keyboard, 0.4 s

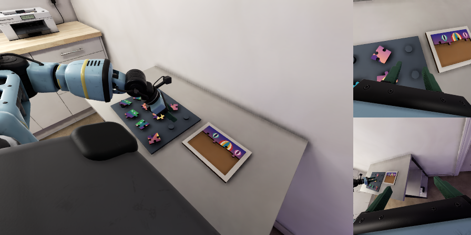R 444 146 -164, 10 63 77, 85 34 -39, 110. L -20 430 452, 55 82 16, 27 0 -96, 54. Base. Head 44 45. Camera 502, 0 71 71, 100 0 0

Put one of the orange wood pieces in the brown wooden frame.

L> a62 f13 w34 q16
